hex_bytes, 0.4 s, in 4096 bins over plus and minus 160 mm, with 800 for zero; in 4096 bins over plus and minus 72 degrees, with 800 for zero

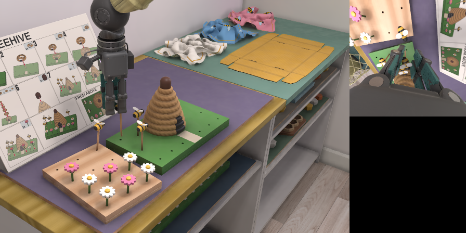R -126 511 962, 1 100 1, -36 0 93, 25. Camera 1414, 2 49 87, 100 -5 0

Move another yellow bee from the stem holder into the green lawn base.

8157FC87779D7FA864E00
